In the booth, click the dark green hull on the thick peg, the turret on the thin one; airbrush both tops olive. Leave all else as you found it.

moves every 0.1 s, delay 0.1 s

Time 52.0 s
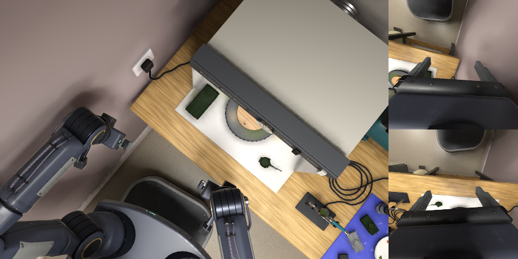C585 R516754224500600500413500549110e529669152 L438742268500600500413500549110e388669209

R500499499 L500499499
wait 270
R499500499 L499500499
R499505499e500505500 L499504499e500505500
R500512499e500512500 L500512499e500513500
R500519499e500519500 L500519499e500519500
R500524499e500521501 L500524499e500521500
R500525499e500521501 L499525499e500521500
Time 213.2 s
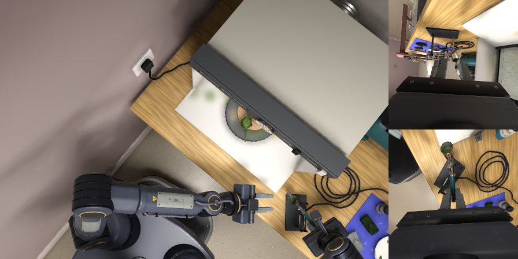C585 R589769200498599515581492558011e529694145 L558768217587550496505500600028e439701229

R505493497506501514500 L519513498e522515512
R507494498506500513500 L522514498e525517511
R511495498505499512500 L522515498e525518508
R515497499503499510500 L521515499e523517505
R518498499503499508500 L521514498e522516503
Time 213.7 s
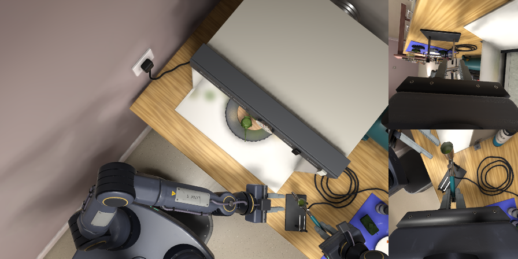C585 R594766199473593525581508558011e537698155 L569775216586550496505500600028e451709235

R517499499502498505500 L518511499e519514501
R515500499501498503500 L513508499e515511500
R510500499 L508506499e510507500
R506499499501499501500 L504503499e506505500
L501501499e503503500
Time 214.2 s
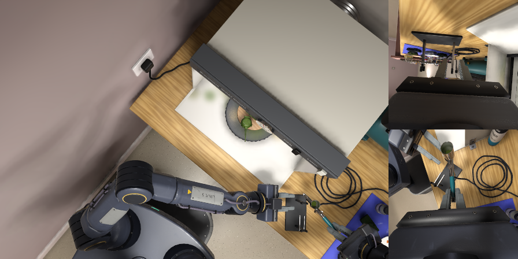C585 R603766198464589527579514560011e548705163 L578782215587550496505500600028e460716235

Le501501499
hold
hold
R499499500
hold
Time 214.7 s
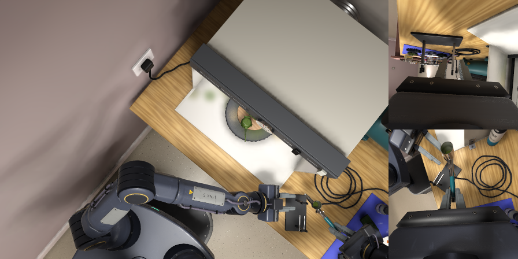C585 R603766198463589527578514561011e549706164 L578782215587550496505500600028e460716235

hold
hold
hold
hold
hold
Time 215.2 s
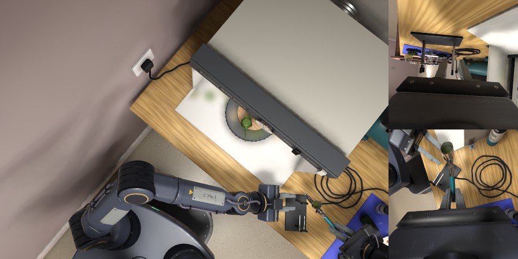C585 R603766198463589527578514561011e549706164 L578782215587550496505500600028e460716235

hold
hold
hold
hold
hold
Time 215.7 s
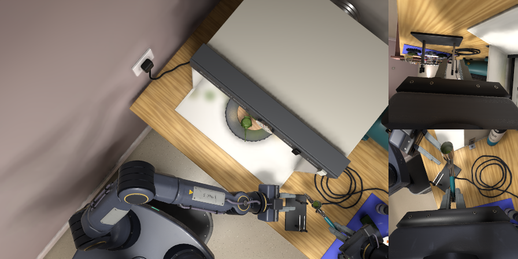C585 R603766198463589527578514561011e549706164 L578782215587550496505500600028e460716235

hold
hold
hold
hold
hold
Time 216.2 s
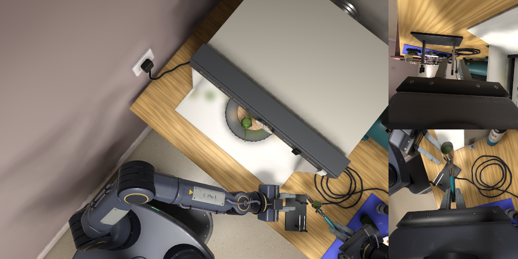C585 R603766198463589527578514561011e549706164 L578782215587550496505500600028e460716235

hold
hold
hold
hold
hold
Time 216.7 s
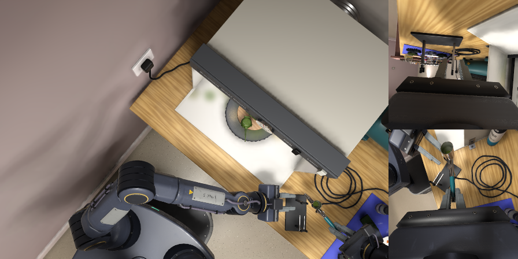C585 R603766198463589527578514561011e549706164 L578782215587550496505500600028e460716235

hold
hold
hold
hold
hold
